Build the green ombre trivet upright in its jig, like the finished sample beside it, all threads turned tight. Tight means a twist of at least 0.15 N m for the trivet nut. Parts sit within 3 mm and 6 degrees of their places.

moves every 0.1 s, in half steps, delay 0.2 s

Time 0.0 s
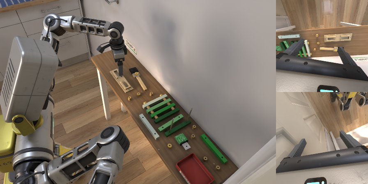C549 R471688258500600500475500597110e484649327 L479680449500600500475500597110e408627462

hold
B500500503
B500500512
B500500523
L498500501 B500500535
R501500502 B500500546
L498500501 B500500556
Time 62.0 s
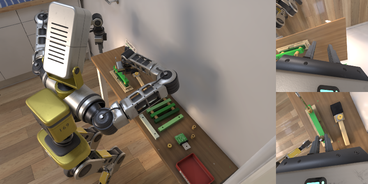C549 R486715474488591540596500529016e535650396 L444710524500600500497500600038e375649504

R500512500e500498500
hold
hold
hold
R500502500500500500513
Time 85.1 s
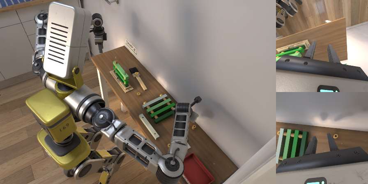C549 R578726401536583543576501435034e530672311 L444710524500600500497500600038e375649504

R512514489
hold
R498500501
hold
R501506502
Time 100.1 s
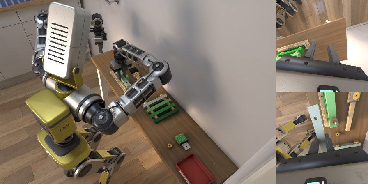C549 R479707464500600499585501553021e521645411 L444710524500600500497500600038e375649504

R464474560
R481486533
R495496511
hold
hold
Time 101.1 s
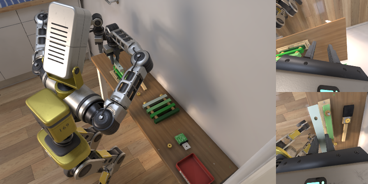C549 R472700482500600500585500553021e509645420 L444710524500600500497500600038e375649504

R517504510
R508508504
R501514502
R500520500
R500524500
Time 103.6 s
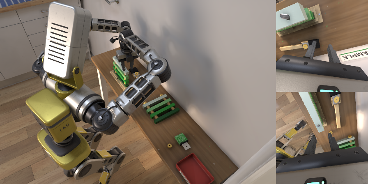C549 R493698461500600501595500532038e529640398 L491718514500600500497500600038e421652499

R560508394498526501500 L565530404e558508464
R560510394497526500500 L546528395
R560512394497524500500 L533526389
R559512396499524498500 L520526386
R562514396500524500500 L512526384
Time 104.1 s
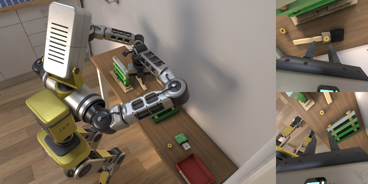C549 R509700433500600500599500510038e542643368 L507726488500600500497500600038e437655491

R560518397498524501500 L504524383e528490471
R560520397497524500500 L497524387e525488470
R558526398499524498500 L495518409
R558532401500524500500 L493514434
R556540402498524501500 L498508465
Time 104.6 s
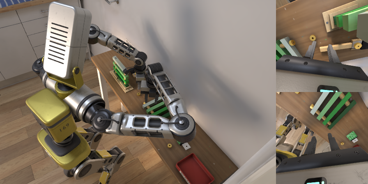C549 R523704408500600500600500490038e543652342 L508732461500600501497499600038e443653485

R556546405497524500500
R554554409499524498500 L500500500
R551562413499524498500
R548572418499524498500
R542576427499524498500e443542447
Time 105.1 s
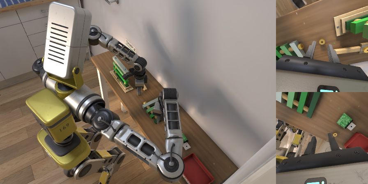C549 R539718381500600501594501466038e529672310 L507733455500600500497500600038e445653482

R533568445500520500500e458530464
R522552465500514500500e473518479
R510528483e488510494
R504510495e497504500
hold
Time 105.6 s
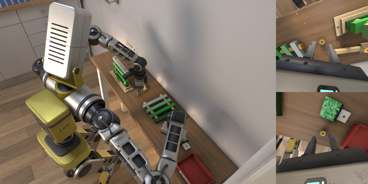C549 R547733368500600500588501452038e519679302 L507733455500600500497500600038e445653482

hold
hold
hold
R498498501
hold
hold
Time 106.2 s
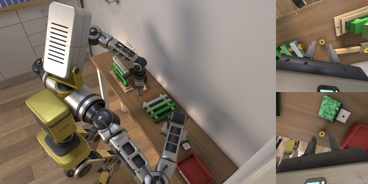C549 R547733368500600500588500453038e519679302 L507733455500600500497500600038e445653482

hold
L500510500500490500500
L500522500500482500500
L500530500500480500500
L500530500500484500500
L499524498500490500500
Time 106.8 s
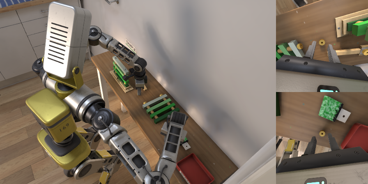C549 R547733368500600500588500453038e519679302 L507736455500600500489500599038e446655482

L499518498
L500512500
L501506502500500500462
hold
hold
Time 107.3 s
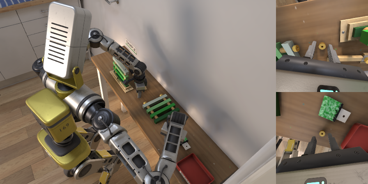C549 R547733368500600500588500453038e519679302 L507741455500600500483500599038e447658482

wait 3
L500496500
L500474500e496478498
L500446500500498500500
L498420501500482500500
L495404503500462500500
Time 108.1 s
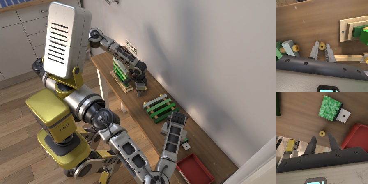C549 R547733368500600500588500453038e519679302 L507739455500600500483500599021e446656481

L491398511500440500500e473436499
L484402519500426500500e467432498
L473410528498420501500e458436503
L466418538498418501500e450444508
L457430550500418500500e441450514
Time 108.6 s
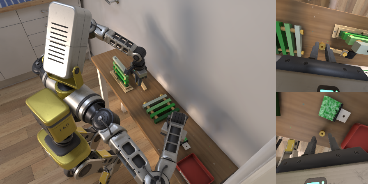C549 R547733368500600500588500453038e519679302 L505713458500600500440500580021e438638482

L450440557500418500500e435454516
L444448563500418500500e433458515
L442456567500418500500e433464515
L440462568500418500500e431470514
R500500500 L439468570498418501500
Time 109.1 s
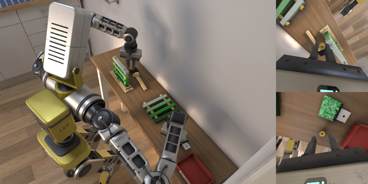C549 R547733368500600500588500453038e519679302 L492696472501600500401501517021e420626486

L438478572498418501500e433496522
L437490573501418502500e434512531
L437512571501418502500e438522533
L441530566501422502500e447518525
L457542550500432500500e462518519
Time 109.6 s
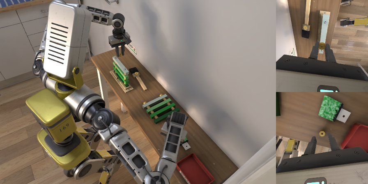C549 R547733368500600500588500453038e519679302 L475690491500600500417500444021e402626493

L472542534500448500500e477524519
L487530516500470500500e489520515
hold
hold
hold
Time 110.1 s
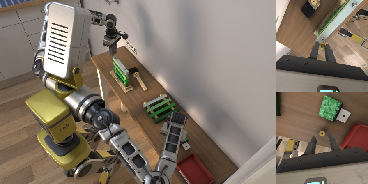C549 R547733368500600500588500453038e519679302 L467699501500600500451500413021e396630497

hold
hold
L510500493
L518504487
L518506487
L513504494
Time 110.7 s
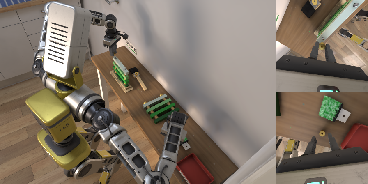C549 R547733368500600500588500453038e519679302 L468699500500600500451500413021e398630496

L505508497500500500500
L500514500
L498516501
L500514500
L500512500
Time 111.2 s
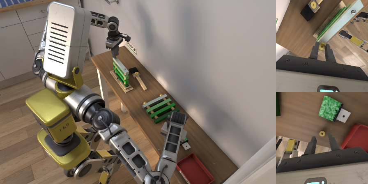C549 R547733368500600500588500453038e519679302 L470702499500600500451500413021e400631497

L500508500
hold
hold
L500504500500548500500
L500504500500598500500e496520512
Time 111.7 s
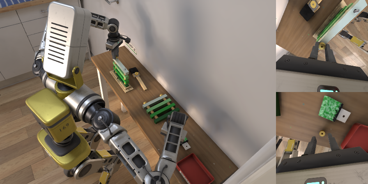C549 R547733368500600500588500453038e519679302 L470703499500600500451500413021e400631497

L500504500500620500500
L500504500500622500500
L500504500500622500500e498522511
L500502500500624500500
L500502500500624500500
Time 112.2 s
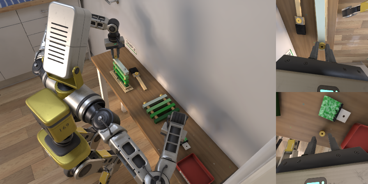C549 R547733368500600500588500453038e519679302 L470703499500600500400500493021e399637500

L500502500500624500500e497520509
L500502500500622500500
L500502500500622500500e500516507
L500502500498622501500
L500502500500622500500
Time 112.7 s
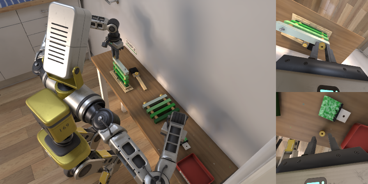C549 R547733368500600500588500453038e519679302 L470703499500600500450500587021e398642503

L500502500500622500500e499516506
L500502500500622500500
L500502500500622500500
L500502500500620500500e501514504
L500502500500620500500
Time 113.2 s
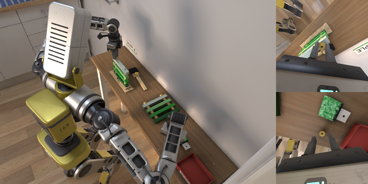C549 R547733368500600500588500453038e519679302 L470704499500600500546500589021e398646504

L500502500500622500500e502510503
L500502500500622500500
L500502500500622500500
L500502500500622500500e500512503
L500502500500622500500
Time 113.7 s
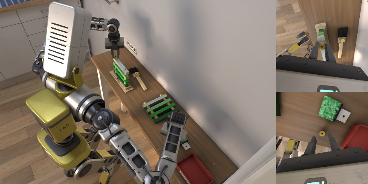C549 R547733368500600500588500453038e519679302 L470704499500600500599500488021e398651506

L500502500500622500500
L500502500500622500500e500510503
L500502500500620500500
L500502500500612500500
L500502500500572500500
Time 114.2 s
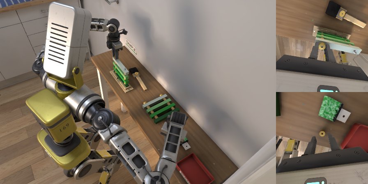C549 R547733368500600500588500453038e519679302 L470704499500600500534500406021e399653506

L500502500500528500510
L500502500500506500509
hold
hold
L500498500500490500500e499490498
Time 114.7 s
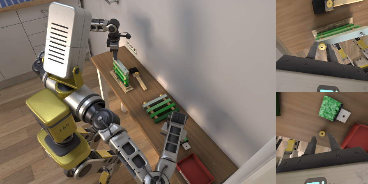C549 R547733368500600500588500453038e519679302 L470704499500600500502500400030e399655507

L500498500500450500500e499490498
L500498500500406500500
L500502500500384500500e500488497
L500500500500378500500
L500498500500378500500
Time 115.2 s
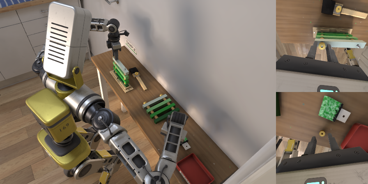C549 R547733368500600500588500453038e519679302 L470704499500600500555500417030e399653506

L500500500500378500500e499486496
L500500500500378500500
L500500500500378500500
L500500500500378500500e502486496
L500500500500378500500
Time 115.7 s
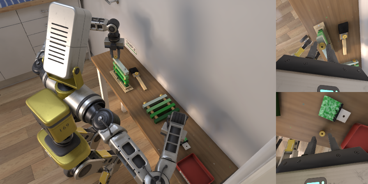C549 R547733368500600500588500453038e519679302 L470704499500600500599500512030e398650505

L500500500500378500500e501482494
L500502500500378500500
L500500500500378500500
L500500500500378500500e503482493
L500500500500378500500
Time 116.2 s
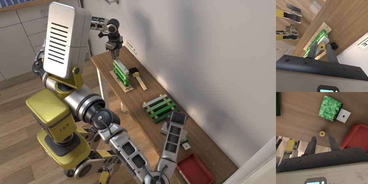C549 R547733368500600500588500453038e519679302 L470704499500600500533500594030e398646504

L500498500500378500500
L500500500500378500500e500482493
L500500500500378500500
L500500500500378500500e503478491
L500500500500378500500
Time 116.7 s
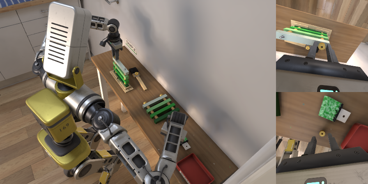C549 R547733368500600500588500453038e519679302 L470704499500600500430500571030e399641502

L500498500500378500500
L500500500500378500500e502478489
L500500500500378500500
L500500500500378500500
L500500500500378500500e502476486
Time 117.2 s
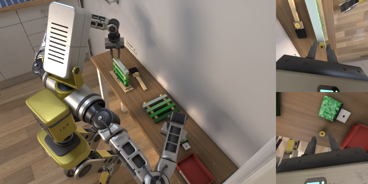C549 R547733368500600500588500453038e519679302 L470704499500600500405500469030e399636500

L500500500502386499500
L500498500502428499500
L500500500500472500500
hold
hold
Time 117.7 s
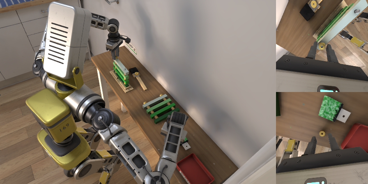C549 R547733368500600500588500453038e519679302 L470704499500600500454500411030e400632497

L500500500500502500470
L500500500500512500500
L500500500500552500500e498508504
L500500500500594500500
L500500500500616500500
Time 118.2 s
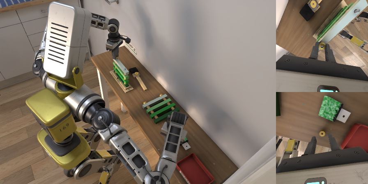C549 R547733368500600500588500453038e519679302 L470704499500600500447500415020e400632497

L500500500500622500500e496520512
L500500500500622500500
L500500500498622501500
L500500500498622501500e500520510
L500500500500620500500
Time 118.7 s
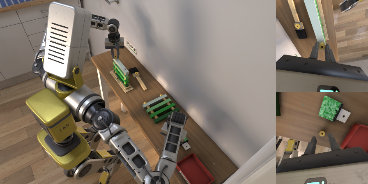C549 R547733368500600500588500453038e519679302 L470704499500600500401500515020e399639501

L500500500500620500500
L500500500500622500500e499514506
L502500499500622500500
L500500500500622500500
L499500498500622500500e499516506
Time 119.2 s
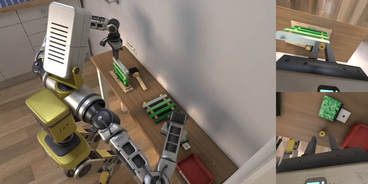C549 R547733368500600500588500453038e519679302 L470704499500600500469500595020e399643503

L500500500500622500500
L500500500500622500500
L500500500500620500500e501512504
L500500500500620500500
L500500500500622500500
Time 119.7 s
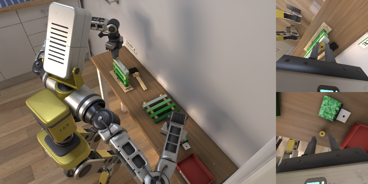C549 R547733368500600500588500453038e519679302 L470704499500600500571500570020e398648505

L500500500500622500500e502512503
L500500500500622500500
L500500500500622500500e501506502
L500500500500622500500
L500500500500622500500
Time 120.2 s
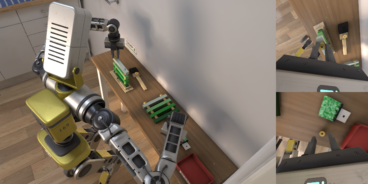C549 R547733368500600500588500453038e519679302 L470704499500600500595500468020e399651506

L500500500500622500500e502512503
L500500500500622500500
L500500500500614500500
L500500500500572500500
L500500500500528500510
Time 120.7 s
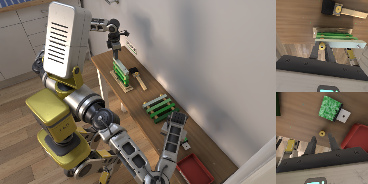C549 R547733368500600500588500453038e519679302 L470704499500600500515500401020e399655507

hold
hold
hold
L500500500500490500500e499492498
L500500500500450500500e498486497
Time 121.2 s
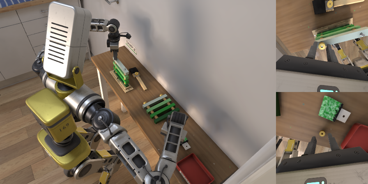C549 R547733368500600500588500453038e519679302 L470704499500600500503500400030e399655507

L502500499500406500500
L499500498500384500500
L500500500500380500500e499492498
L500500500500378500500
L500500500500378500500e499484496
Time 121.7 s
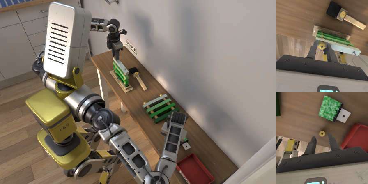C549 R547733368500600500588500453038e519679302 L470704499500600500573500432030e399653506

L500500500500378500500
L500500500500378500500
L500500500500378500500e499484496
L500500500500378500500
L500498500500378500500
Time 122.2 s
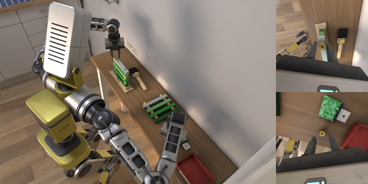C549 R547733368500600500588500453038e519679302 L470704499500600500597500524030e399650505

L500500500500378500500e499486496
L500500500500378500500
L499500498500378500500e501484494
L500500500500378500500
L500500500500378500500e501480492
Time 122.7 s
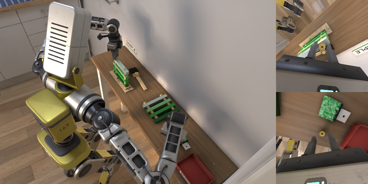C549 R547733368500600500588500453038e519679302 L470704499500600500521500598030e398646504

L500500500500378500500
L500500500500378500500
L500500500500378500500e501480492
L500500500500378500500
L500498500500378500500
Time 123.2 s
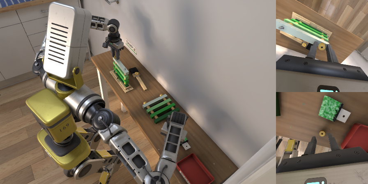C549 R547733368500600500588500453038e519679302 L470704499500600500415500553030e399641502

L500500500500378500500e502478489
L500500500500380500500
L500500500500380500500
L500500500500378500500e504476488
L500500500500386500500
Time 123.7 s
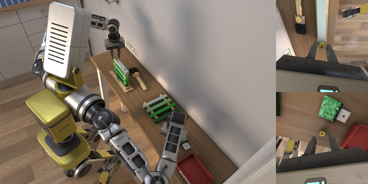C549 R547733368500600500588500453038e519679302 L470704498500600500414500448030e400636499

L500498500500428500500
L500500500500472500500
hold
hold
hold
